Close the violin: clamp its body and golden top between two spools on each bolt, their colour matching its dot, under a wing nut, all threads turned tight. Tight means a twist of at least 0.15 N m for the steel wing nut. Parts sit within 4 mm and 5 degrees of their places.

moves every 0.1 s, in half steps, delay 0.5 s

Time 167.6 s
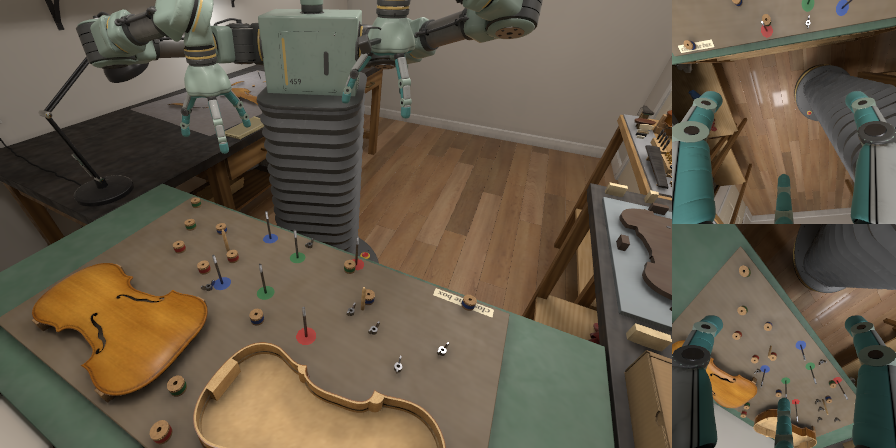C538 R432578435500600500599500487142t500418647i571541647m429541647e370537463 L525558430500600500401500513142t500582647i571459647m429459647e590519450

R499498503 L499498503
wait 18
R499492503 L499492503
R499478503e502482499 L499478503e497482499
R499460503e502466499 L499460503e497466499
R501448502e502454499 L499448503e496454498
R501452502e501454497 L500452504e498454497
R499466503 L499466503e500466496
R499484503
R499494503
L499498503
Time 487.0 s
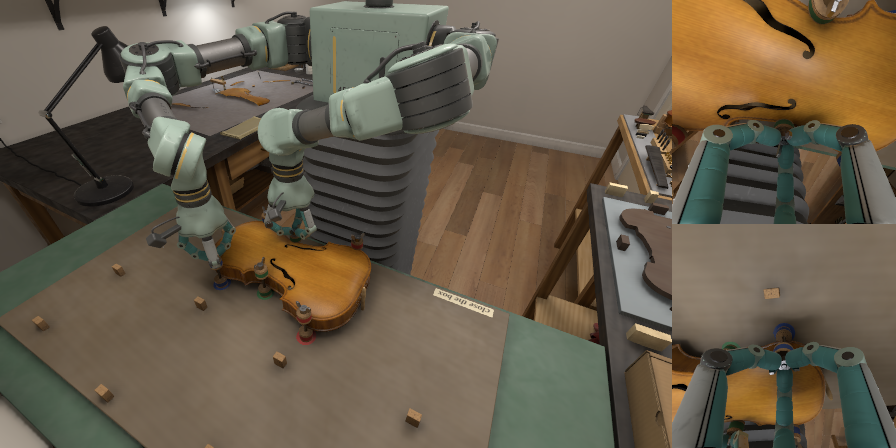C538 R436622375500600500464500593008t500488631i512504632m490507632e405545436 L476622396500600500402500478008t500512631i511493631m489496632e530532362

R502494503500606500500 L500494500501602502500
R504494502500606500500t500508494i476501483m518485482 L500494500500602500500
R504494502500592500500 L501494502500590500500i484512485m521506483
R504494502500570500500t500507495i476504483m517483481 L501494502500570500500
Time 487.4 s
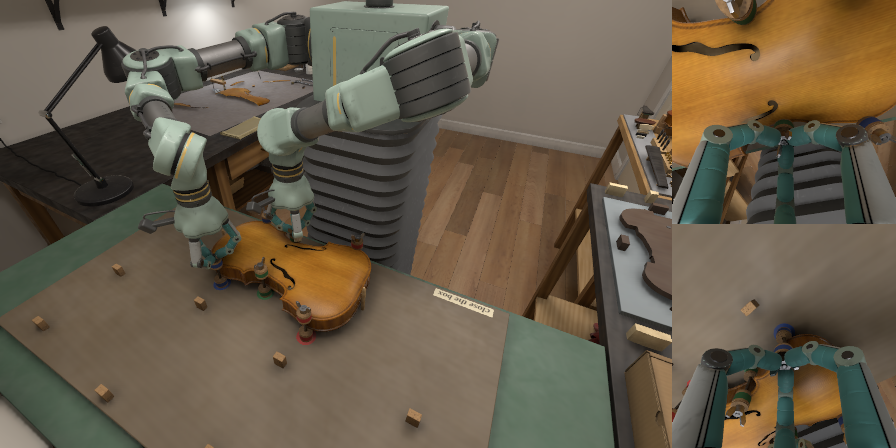C538 R436622375500600500519500598008t500489631i513502631m491508632e405548437 L476622396501600500406501533008t500512631i510493631m489496632e528529363

R504496502501552502500i476505483 L501494502500552500500
R504496502501542502500 L501494502501540502500
R505496501501538502500i476505483 L501494502501536502500
R505496501500536500500i475506483m517482480 L501494502501536502500
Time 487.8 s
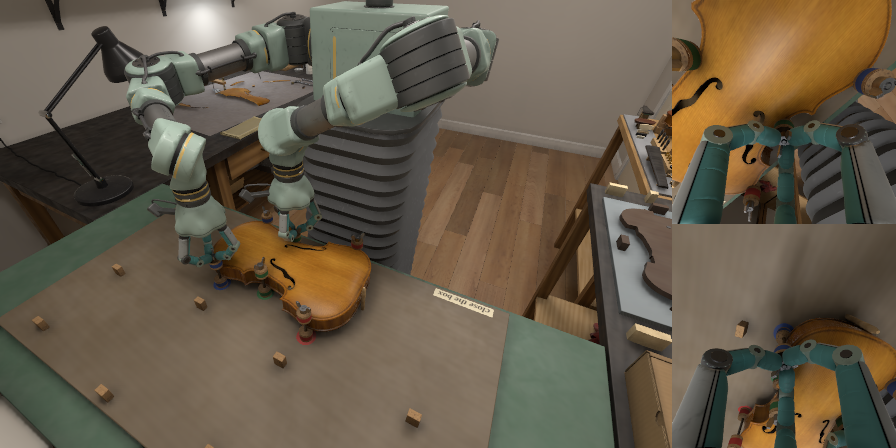C538 R436621375500600500569500572008t500489630i513499631m491509633e404551438 L476622396500600500437500578008t500512631i510493631m489496632e527526364

R505496501500550500500 L501494502500550500500i485513486m522504483
R505496501500570500500 L501494502500570500500
R504496500501574502500 L501494502500574500500
R504496500501564502500i476506484 L500494500500564500500
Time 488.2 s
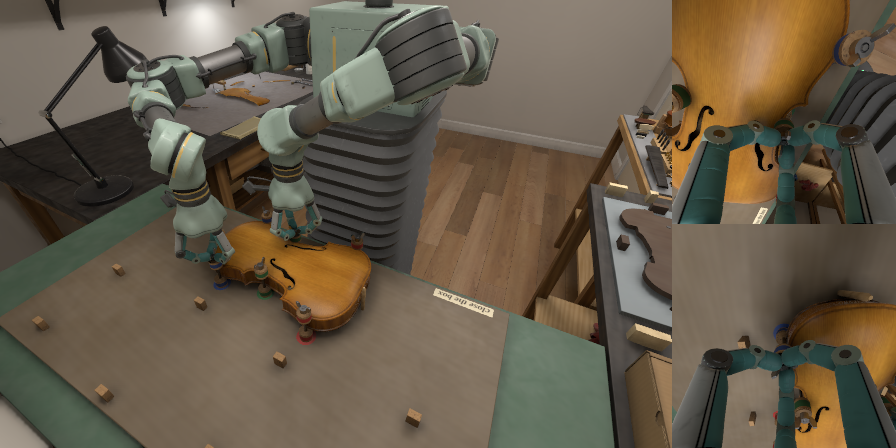C538 R436621375501600500589500545008t500489630i512500631m490509633e404553438 L476622396501600500467500594008t500512631i510493631m488497632e526524365

R504496500500550500500 L500494500500550500500
R504496500500542500500 L500494500500540500500i485515485m523502482
R503496501500538500500t500507496m517481480 L500496500501536502500
R503496501501536502500 L500496500501536502500
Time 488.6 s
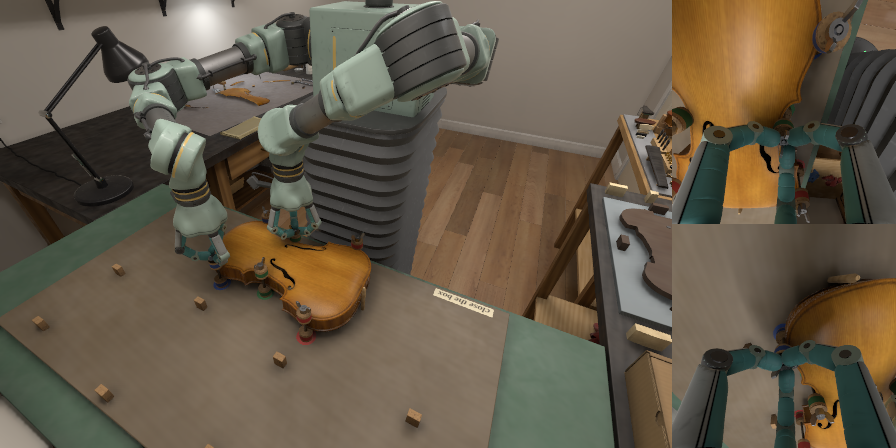C538 R436621376501600500598499521008t500489630i512500631m490509633e404555439 L476622396500600500491500600008t500512631i510492632m488497632e526523365

R504496500501536502500 L500496500501536502500t500490492i485516484m524500482
R504496500501536502500i476507484m517480479 L500496500500536500500
R503496501500536500500 L500496500500536500500
R503496501500536500500 L500496500500536500500
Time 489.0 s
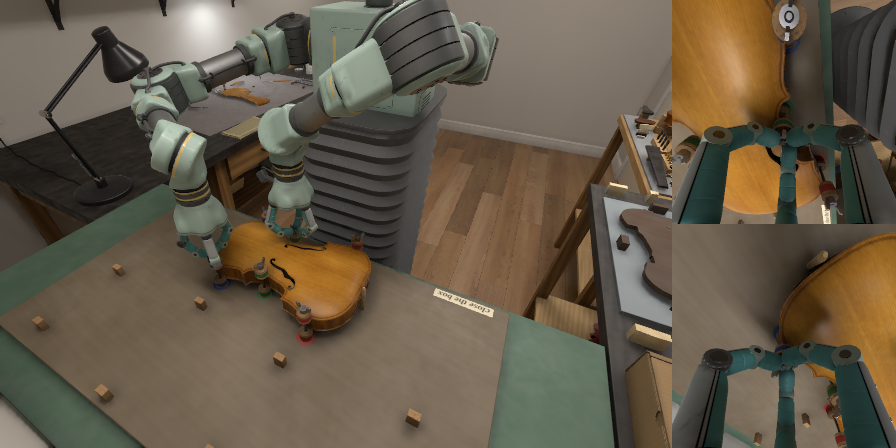C538 R436621376500600500600499490008t500489630i512499631m490509633e405557439 L476621396500600500522500598008t500512631i509492632m488499632e525522366

R503496501500536500500 L500496500500536500500i485518483m525498481
R503496501500536500500i476507485 L500496500500536500500
R502496499500536500500m516479479 L499496503500536500500
R502496499500536500500m516479478 L499496503500536500500t500490493i486518484m525496482
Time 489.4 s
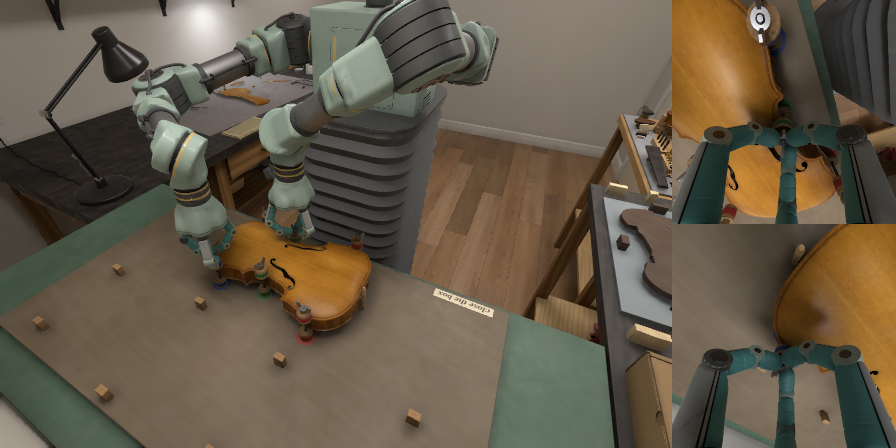C538 R436621376500600500596500471008t500489631i512499631m490509633e405558439 L476621396500600500539500592008t500512631i510492632m488499632e525521366

R501498502500496500500 L503498501500498500500
Ri476508485m516478478
Li487520483m525493482
hold
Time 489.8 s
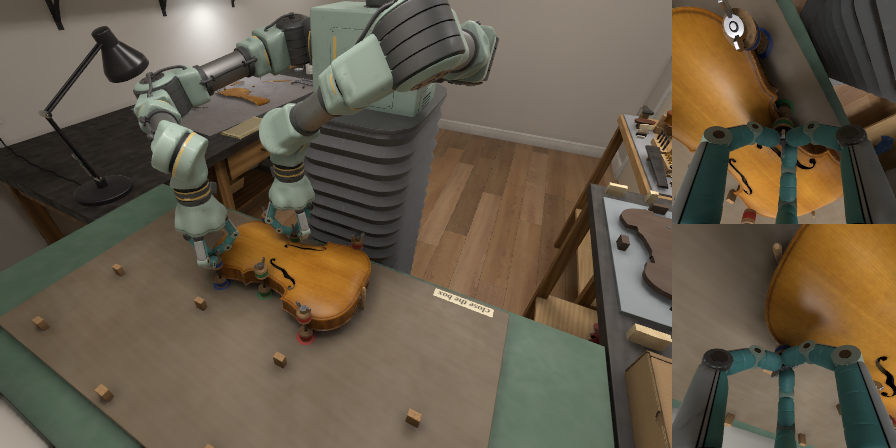C538 R436621376500600499589500454008t500489631i512499631m490509633e405560439 L476621396500600500556500583008t500512631i510491632m488500632e525520367

hold
R503496501501520502500
R502496499503538501500
R502496499503552501500i477508486m516477477 Li487521482m525494483
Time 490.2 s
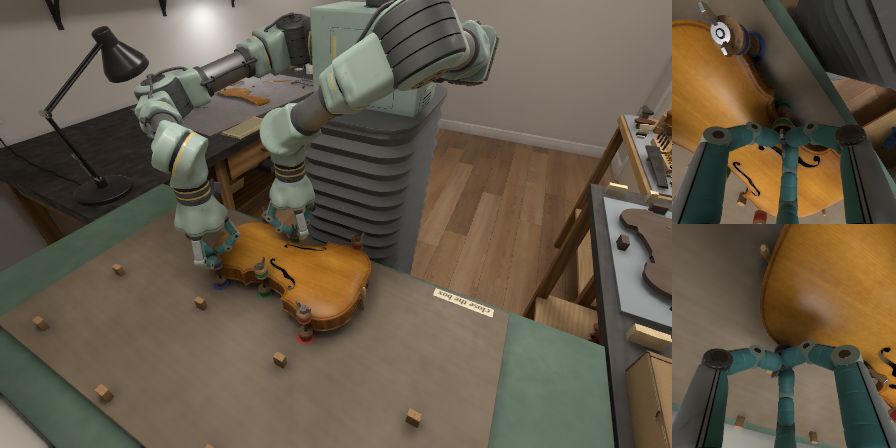C538 R436621376500600499586499449008t500489631i512499631m490509633e405560440 L477621396499600500560500580008t500511631i510491632m488501631e525520366

R503496501503556501500
R503498501500496500500 L503498501500500500500
Ri478510487m516477476
Ri480512489
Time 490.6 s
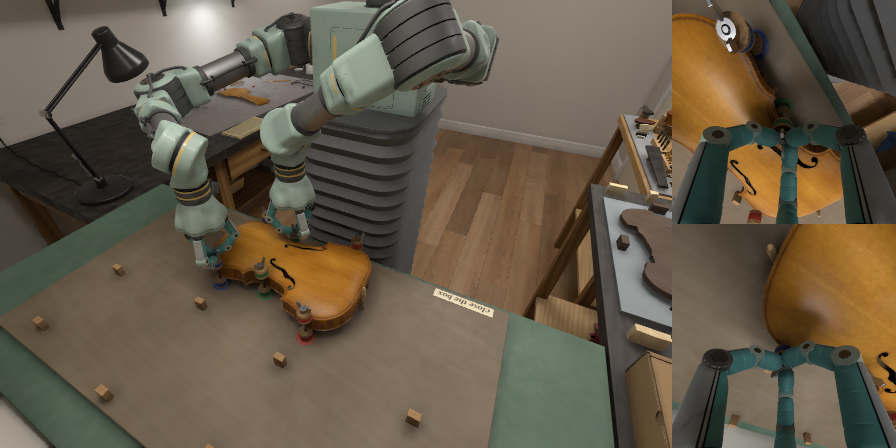C538 R436621376500600499587499451008t500489631i512499631m490509633e405560440 L477621396499600500558500581008t500511631i510491632m489501631e525520366

hold
Ri480512490 Lt499491493i487522482m524493484
Rt500505497i485505492m516481481 L501498502500500500500t500492494i488519485m520495487
R502498499501492502500t500502499i494502497m507493494 L501498502499490498500t500497498i494506496m507500496
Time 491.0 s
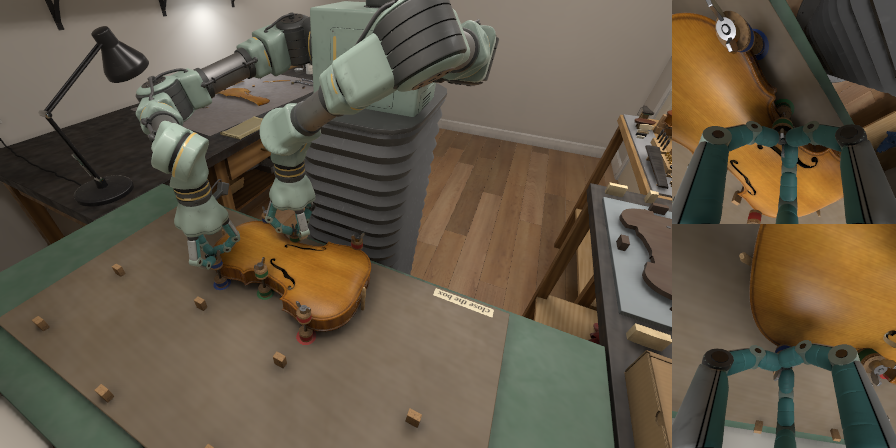C538 R436621376500600499574500433008t500489631i510496629m489509633e405561439 L477621396499600500558500581008t500511631i510491632m489501631e526520366

R500496500503486501500t500499500i501500500m499500500 L501498502499480498500t500501500i500499500m499500500
R501496502503490501500t500498500i502501500m498501500 Lt500502500i502499500m498499500
R501496502503498501500t500497500i502502500m496502500 L503498501501492497500t500504500i503498500m497498500
R503496501500500500500t500496500i503503500m496502500 L503496501499496498500t500504500i504498500m496497500
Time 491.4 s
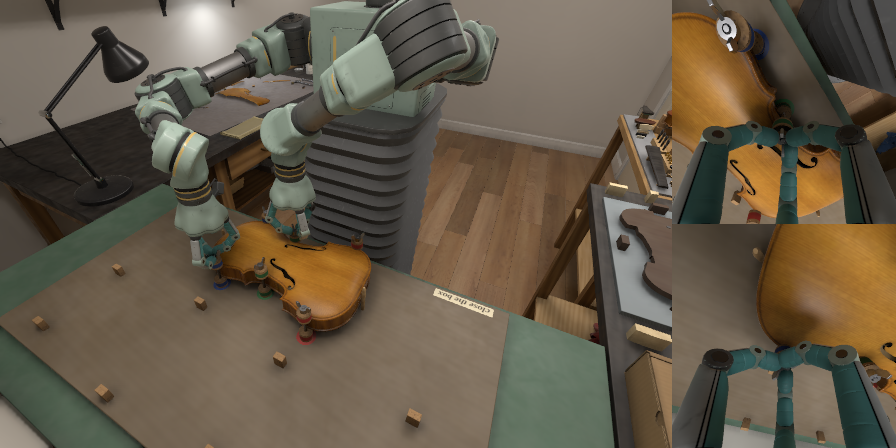C538 R436621376500600499581499442007t500489631i510497629m489508633e405561440 L477621396499600500558500582008t500511631i511491632m489501631e526520366

R503496501500496500500t500488501i512510502m490505500 L503496501500496500500t500512501i510495500m488490501
R504492502500494500500t500486502i518515502m489505499 L503492501500494500500t500513502i511496501m484486501
R504488502t500498501i509514503m499499499 L504488502t500503501i502501500m492490501
R504478502t500495501i511515502m496501500 L504478502t500504500i504499500m495490500
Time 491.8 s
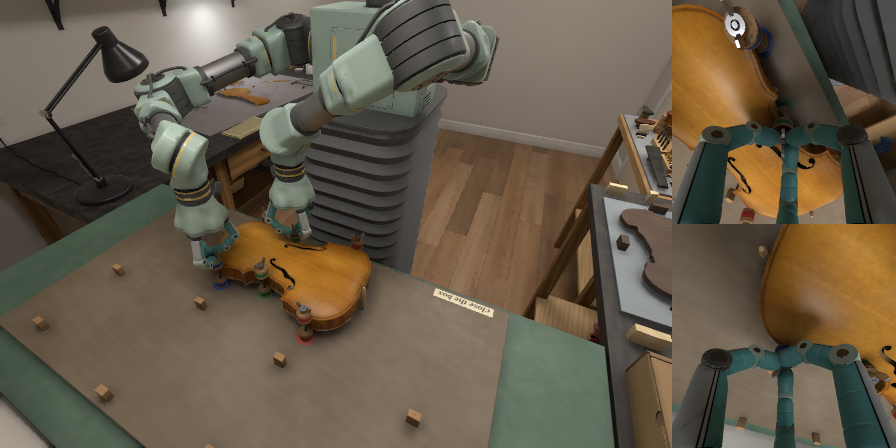C538 R436621376500600500584500446010t500488631i511496629m488509633e405560439 L477621396500600500551500586010t500512631i511491632m488501631e525521366

R503466501500498500500i500506501 L504466502500498500500t500502500m501496501
R505456501500488500500i498502501 L507458500500488500500m502498500
R509454499500476500500 L513454499500474500500
R517464497500450500500 L528464497500448500500i501500500
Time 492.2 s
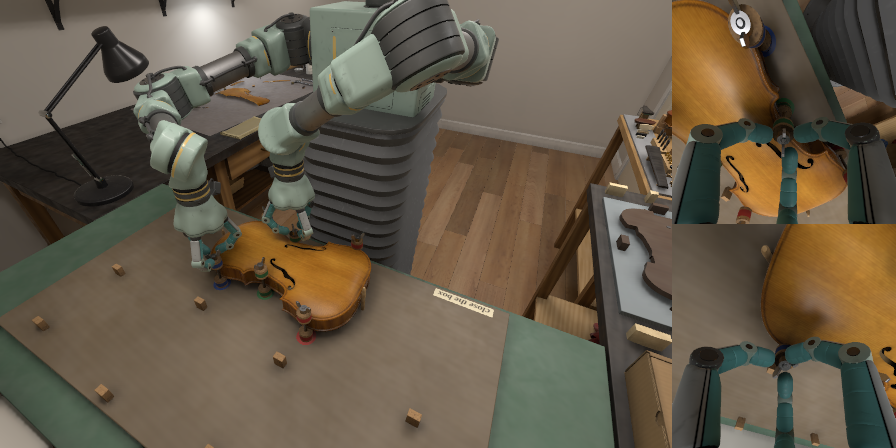C538 R436621376500600500585500447028t500478632i521503630m480513633e405560439 L476621396500600500549500587030t500523632i519487632m478494632e525520366

R526478494500422500500i499499500 L545478494500422500500m501501500
R539490491500398500500 L569490492500398500500
R549496489500382500500 L588496488500382500500
R562496487500372500500 L605498485500372500500
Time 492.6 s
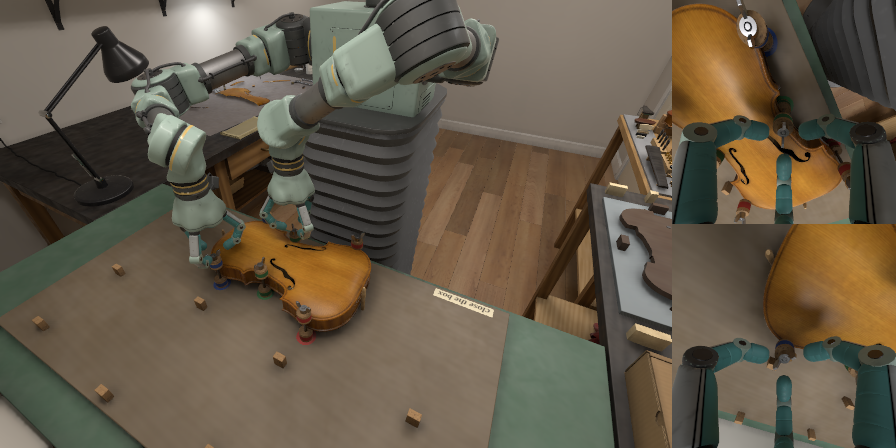C538 R436617376500600500586500449040t500473633i527515632m477513633e405557439 L477617395500600500547500588039t500527632i522486632m475485632e526518367

R571496483500366500500 L613498482500366500500
R575496481500364500500 L611498483500364500500
R575498481500364500500 L601498487500364500500
R568498485500366500500 L583498491500378500500
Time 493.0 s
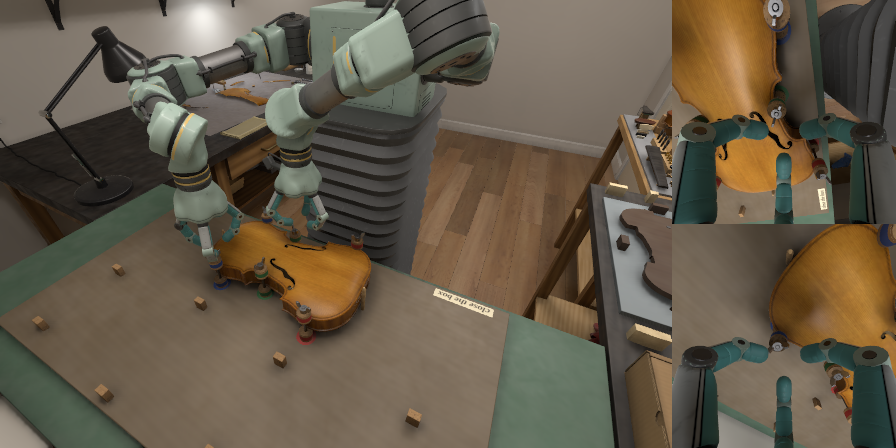C538 R439613375500600500598500482039t500473633i524514633m476514633e406552436 L482613395500600500514500599038t500527632i523486632m476486632e532515364

R557498487500368500500 L563498493499398498500
R543498491500382500500 L540498497499428498500e543514491
R532498495500400500500 L523498500499454498500e525506495
R521498499499428498500 L512498500500474500500
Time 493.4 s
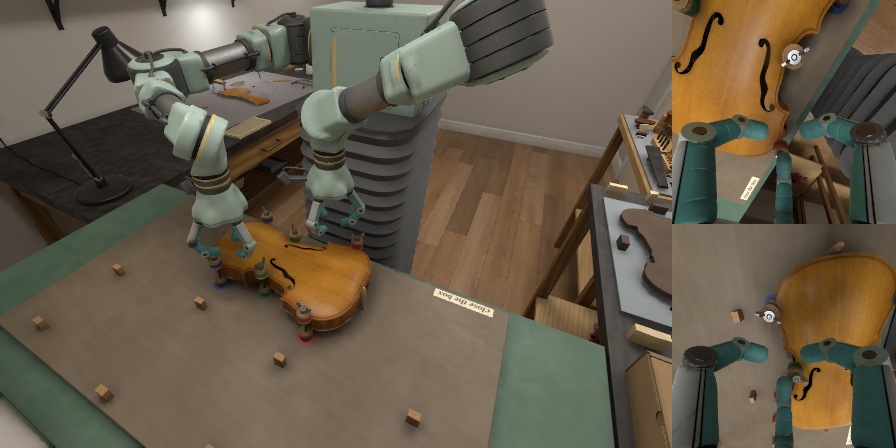C538 R449613372500600500587500550039t500473633i524514633m476514633e411548431 L498613392500600500447500585038t500527632i523486632m477486632e548517358

R512496500499454498500
R507496500500474500500
R504498502500488500500
hold
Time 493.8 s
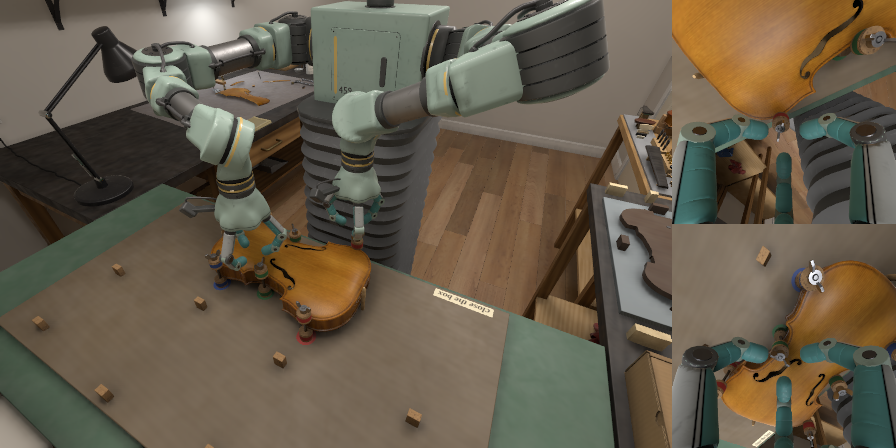C538 R459613369499600501533500594039t500473633i524514633m476514633e417543425 L510613390500600500408500540038t500527632i523486632m477486632e561521355

R501498502
hold
hold
hold
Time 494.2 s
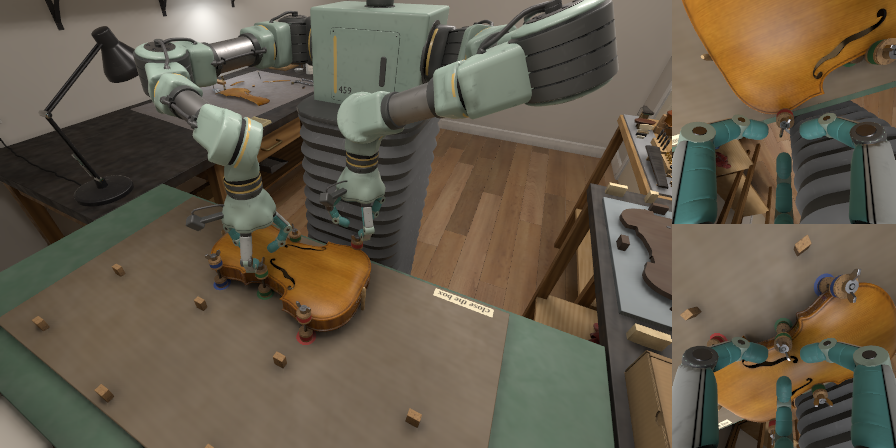C538 R461613369500600500501500600039t500473633i524514633m476514633e419542423 L511613389500600500404500530038t500527632i523486632m477486632e563521354

hold
hold
hold
R498498504 L498498504
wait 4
R500504504 L502504503499494498500
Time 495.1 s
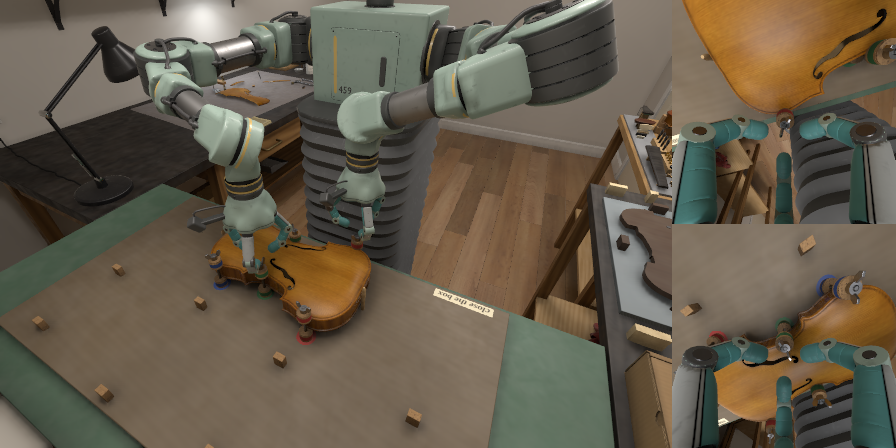C538 R462613368500600500499500600039t500473633i524514633m476514633e419541423 L511613389500600500405500530038t500527632i523486632m477486632e563521355

R500512504500498500500 L502512503499488498500
R500528504 L502528503499482498500
R501538502 L499540503498482501500
R501538502 L499540503
R501532502t500504500i496498500m504498499 L499532503t500496500i497502500m503502500
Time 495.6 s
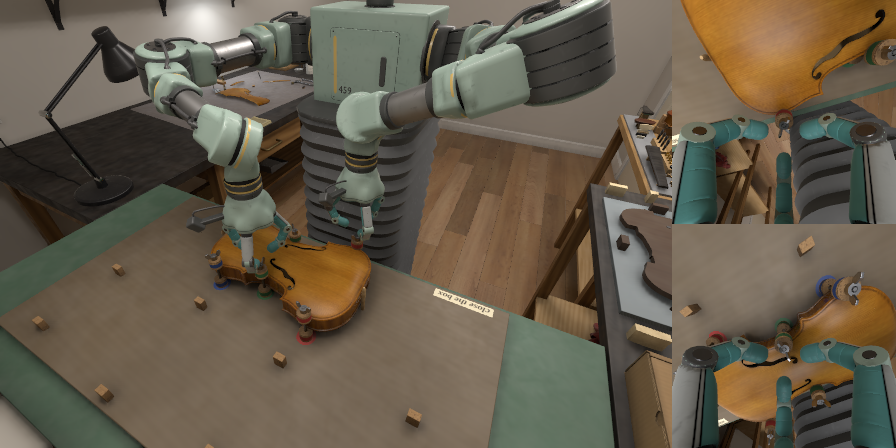C538 R461613369500600500499500600039t500473633i524514633m476514633e419542423 L511613390500600500404500530038t500527632i523486632m477486632e562521355

Rt500505500m505497499 L501518502500496500500t500495500i496503500m504502500
Ri496497500 L501508502500498500500m504502500
Rt500503500i496497500m504497500 Lt500497500i496503500m504502500
Rt500503500i496497500m504498500 Lt500497500i496502500m504502500
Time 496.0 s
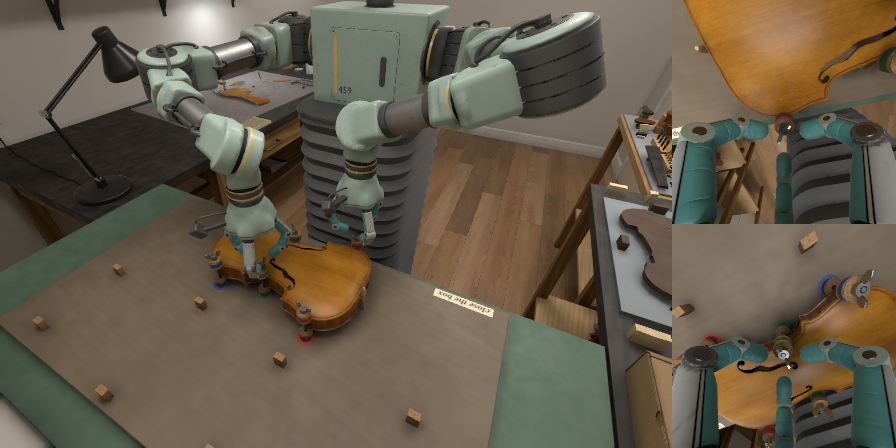C538 R461618369500600501498499600039t500473633i524514633m476514633e419544423 L511618390501600500402501521038t500527632i523486632m477486632e561525354

Rt500503500i495498500m504498500 Li496502500m504502500
Rt500503500i495498500m504498500 Lt500497500i496502500m504502500
R499498503t500504500i495498500m504498500 Lt500497500i496502500m504503500
Rt500504500i496497500m504498500 Lt500496500i496502500m502501500
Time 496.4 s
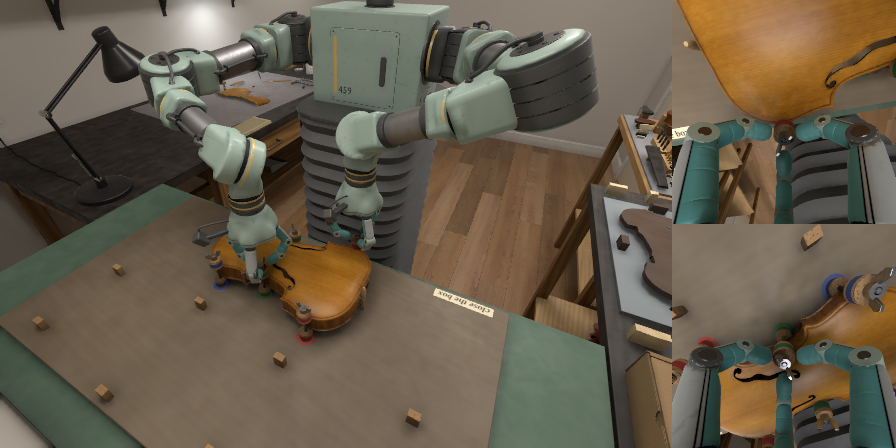C538 R461621369500600500498500600030t500477633i520512633m481511632e419547423 L511621390500600500402500519030t500523632i520489632m480488632e560528353

Rt500504500i496497500m504497500 Lt500496500i496502500m499500500
Rt500504500i496497500m499500500 Lt500501500i496503500
Rt500502500i499500500m499501500 Li496503500m499499500
Rt500505496i493496494m508496494 Lt500500499i500500499m501500500
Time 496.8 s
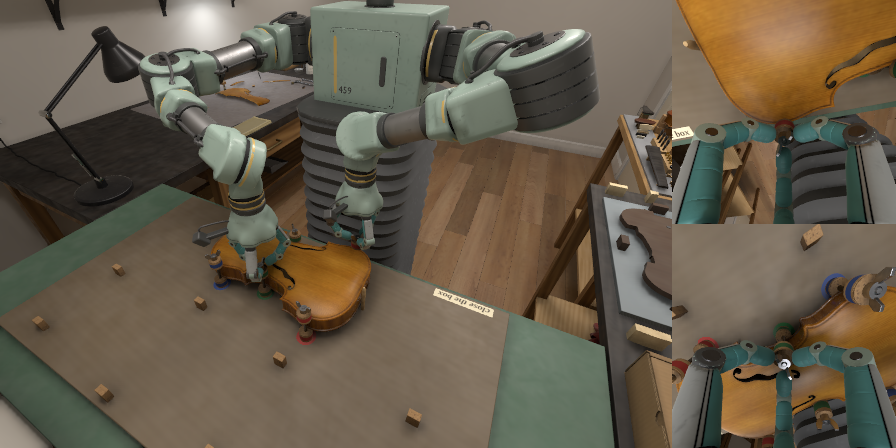C538 R461621369500600500498500600020t500481633i515509633m485509632e419547423 L511621390500600500402500519021t500520632i515491633m484491633e561528353

Rt500509493i487492489m515493489 Lt500492496i493504494m509505495
Rt500509493i486491488m516492489 L500498504t500487492i487508488m516509489
Rt500509494 Lt500488493i486508489
Ri486492490m514494491 Li487507490m513506490
Lt500490493i485508489m514507489
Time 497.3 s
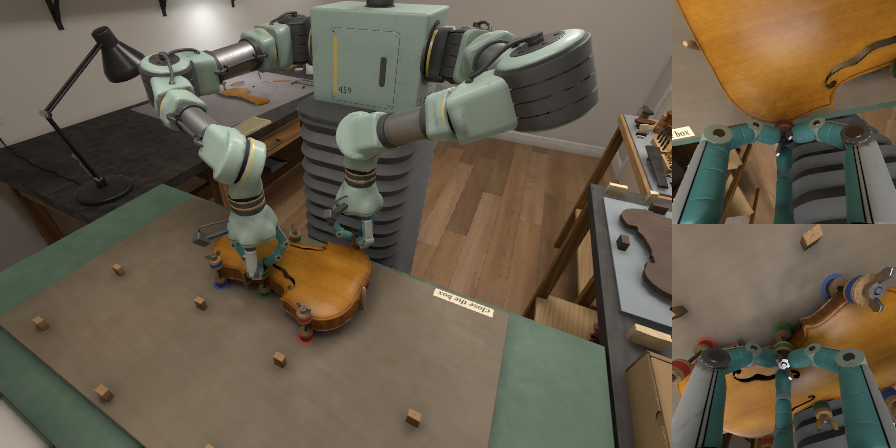C538 R461621369500600500498500600014t500485633i512507634m486507633e419547423 L511621390500600500402500519017t500518633i511494633m484491633e560528353

Rm513495491 Lt500488492i484509487m516508487
Lt500487491i482510485m517509485
hold
hold
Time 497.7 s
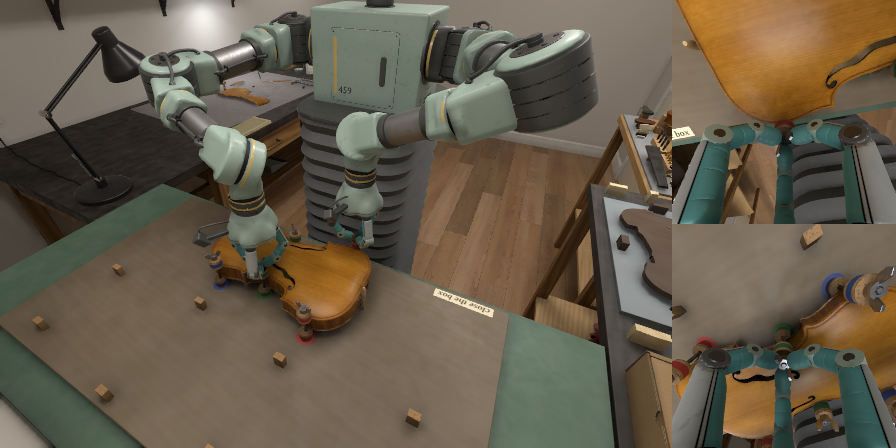C538 R461621369500600501498499600009t500487632i511506632m489505632e419547423 L511621390500600500402500519011t500515632i511494631m487494632e560529353

Rm514496490
Rt500510493i484490487m515495488
Rt500511492i482489485m517494486
Rt500513490i481488483m519493484 L499494503
hold
Rt500512491
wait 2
R499496503499518498500 L499494503500518500500
R499496503499538498500 L499494503500538500500
R499496503500554500500 L499494503500554500500
R499496503500562500500 L499494503500562500500m518507484
R499496503498566501500 L499494505502564499500t500492493i487508490m515503489
R497496502497564499500 L499494505502562499500t500493494i490508492m515501490e485474506
R495496503499554498500t500513490i478491483m515490484e499522503 L500494504502552499500t500492493i489510490m518500488
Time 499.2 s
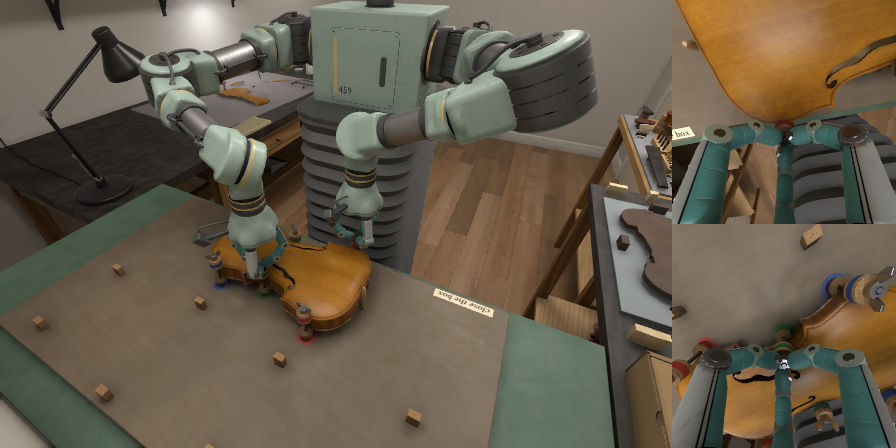C538 R461621369499600501500499600009t500487632i511506632m490505632e419547423 L511621390500600500402500521010t500514632i510494631m487494632e560528353

R493496504499542498500 L500494504500538500500t500491493i487512487m519500487
R491496505500532500500 L502496503500528500500t500490493i485514484m520500486
R491496505500528500500 L502496503500524500500t500491493i485515484m521498486
R499498503500492500500 L499498503500494500500
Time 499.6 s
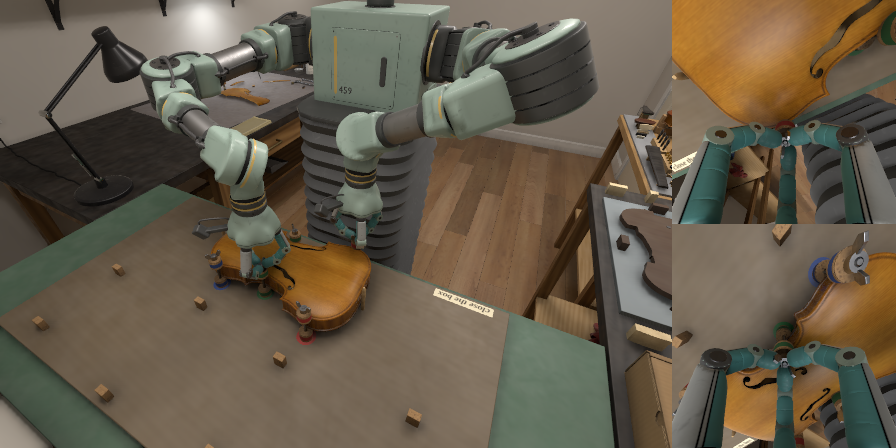C538 R462621369499600501529499596008t500487632i514504632m493506632e419549423 L511621389500600499413500550009t500513631i508493631m485498632e558526354

Li486516483m522496486
Li485517483
Lt500491494i485517483m522495486
hold
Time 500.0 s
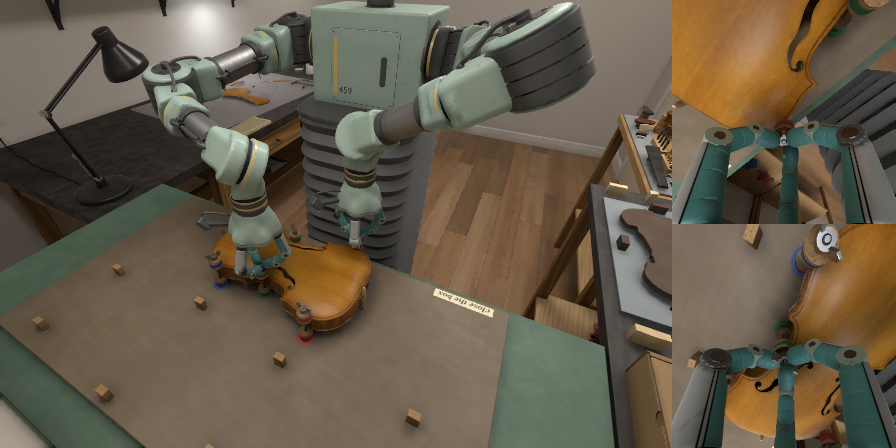C538 R462621368500600501551500586008t500487632i515503632m495506631e420551423 L511621390500600500427500569009t500511630i508491631m486500631e557523355

L499498503502510499500i486517483m522495486
L499498503502528499500
L499498503502548499500t500492494i486518483m523494486
L499498503502560499500
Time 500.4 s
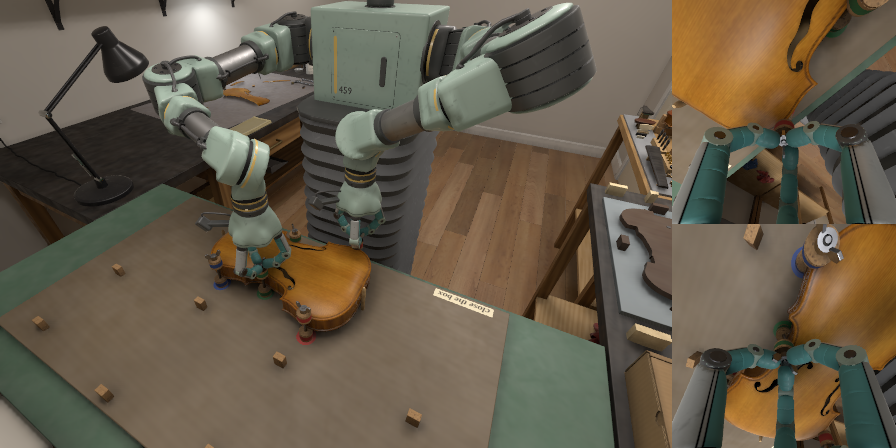C538 R462621368499600501548500588008t500487632i515503632m495506631e420551423 L511621390500600499426500567009t500511630i508491631m486500631e557523355

L499498503502564499500i487520483m523492486
R499498503500500500500 L499498503500490500500i487521482m523490486
Lt500494495m521488489
Li487522481m520488491
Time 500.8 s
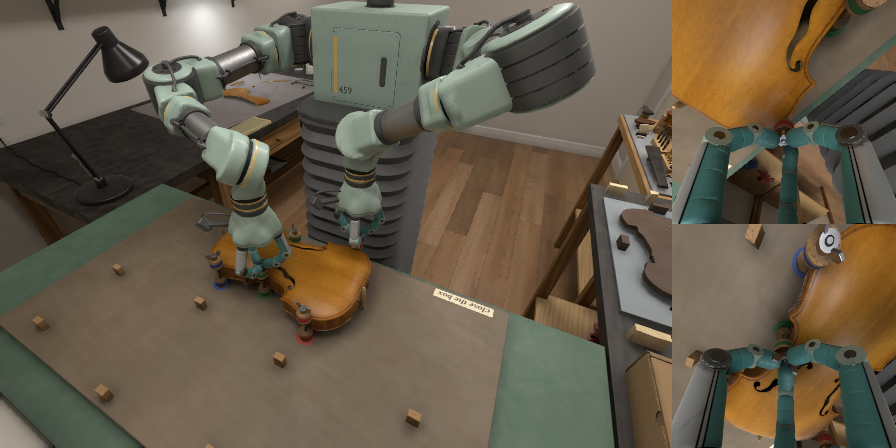C538 R462621368499600501547500588008t500487632i515503632m494506631e420551423 L511621390500600500428500570009t500511630i508491631m486500631e557523355

L500498500m519488491
Li486522480
Rt500509493i483493489m510493491 Lt500495497i486514486m514493494
R499498503499494498500t500503498i494498497m503498497 L500498500502492499500t500499499i496505497m503499499
